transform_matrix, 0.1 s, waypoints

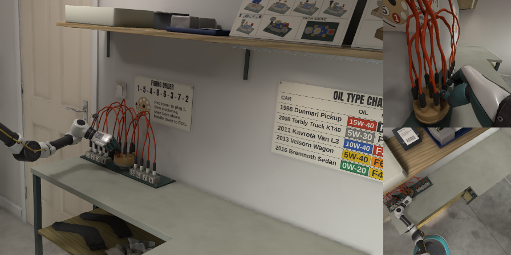R 610 -513 921, 53 -43 -73, -35 -89 28, 0, tips 21 39 122, 16 62 127, 7 45 62, -10 44 56, -22 42 51. Base. Camera -1203 -1607 1595, 90 35 -25, 37 -93 6
matrix: 0.774 -0.347 0.530 0.610 -0.104 -0.895 -0.434 -0.513 0.624 0.281 -0.729 0.921; gripper: 0.000; thumb: 0.021 0.039 0.122; index: 0.016 0.062 0.127; middle: 0.007 0.045 0.062; ring: -0.010 0.044 0.056; little: -0.022 0.042 0.051
base: 0.000 0.000 0.000

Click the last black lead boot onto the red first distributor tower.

matrix: 0.784 -0.343 0.517 0.610 -0.115 -0.899 -0.422 -0.513 0.610 0.272 -0.745 0.907; thumb: 0.019 0.069 0.107; index: 0.023 0.023 0.106; middle: 0.007 0.045 0.063; ring: -0.010 0.043 0.056
base: 0.000 -0.001 0.000
